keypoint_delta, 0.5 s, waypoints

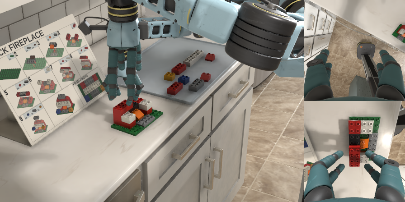R -99 721 1337, 0 100 -1, 84 0 -54, 49, tips 19 -33 131, 19 33 131, -19 33 131, -19 -33 131. L -61 452 923, 0 100 0, 8 0 100, 112, tips 19 66 131, 19 -66 131, -19 -66 131, -19 66 131. Base. Camera 1726, -1 48 88, 100 1 0

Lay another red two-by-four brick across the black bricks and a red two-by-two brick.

R583475659497500503505500500t500499500i500500500m500501500r500500500 L500500501501500501501499501 B500500500
